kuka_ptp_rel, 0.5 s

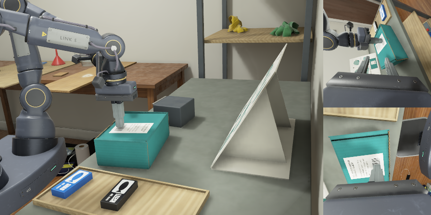R joints -50 40 -24 80 -2 73 123, 457 21 894, 0 0 -100, -100 3 0, 0. L joints 30 -13 14 127 60 52 163, 389 160 982, 56 -70 -44, -28 34 -90, 45. Torso joints 358. Base. Camera 820 -833 1237, -25 92 -31, 97 24 -6

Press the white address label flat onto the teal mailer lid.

R: PTP_REL {A1 -0.33, A2 -0.72, A3 -0.02, A4 -0.98, A5 -0.26, A6 1.60, A7 -0.30}
R: GRIP(19.0)
